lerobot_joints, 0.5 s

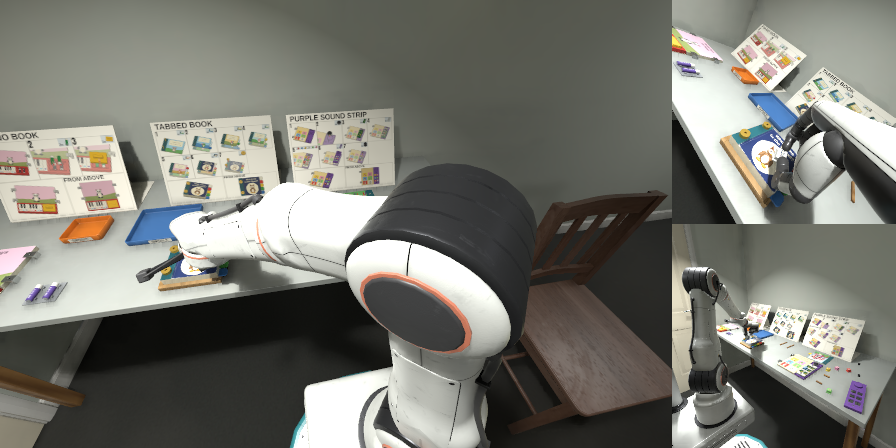R joints -46 6 119 -76 14 84, 518 435 87, 19 19 -96, 87 43 26, 4, tips 24 48 155, 25 83 157, 9 64 89, -14 61 79, -31 60 72. Torso joints 370. Base. Camera 21 142 639, 70 -13 -70, -19 -98 0
{"j1.pos": -45.7, "j2.pos": 5.8, "j3.pos": 119.3, "j4.pos": -76.2, "j5.pos": 14.0, "j6.pos": 83.8, "grip.pos": 3, "thumb_x.pos": 24.3, "thumb_y.pos": 48.1, "thumb_z.pos": 154.9, "index_x.pos": 25.3, "index_y.pos": 83.2, "index_z.pos": 157.1, "middle_x.pos": 9.1, "middle_y.pos": 64.3, "middle_z.pos": 89.3, "ring_x.pos": -14.1, "ring_y.pos": 61.2, "ring_z.pos": 79.5, "little_x.pos": -31.4, "little_y.pos": 59.6, "little_z.pos": 72.5, "t1.pos": 369.6, "forward.pos": 0.0, "left.pos": 0.0, "turn_left.pos": 0.0}

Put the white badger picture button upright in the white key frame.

{"j1.pos": -47.8, "j2.pos": 1.8, "j3.pos": 126.2, "j4.pos": -94.9, "j5.pos": 28.1, "j6.pos": 111.0, "grip.pos": 0, "thumb_x.pos": 25.3, "thumb_y.pos": 56.5, "thumb_z.pos": 151.3, "index_x.pos": 26.4, "index_y.pos": 75.7, "index_z.pos": 153.4, "middle_x.pos": 9.1, "middle_y.pos": 64.0, "middle_z.pos": 89.6, "ring_x.pos": -14.4, "ring_y.pos": 60.8, "ring_z.pos": 79.5, "little_x.pos": -30.9, "little_y.pos": 59.6, "little_z.pos": 72.5, "t1.pos": 369.6, "forward.pos": 0.1, "left.pos": 0.0, "turn_left.pos": 0.0}
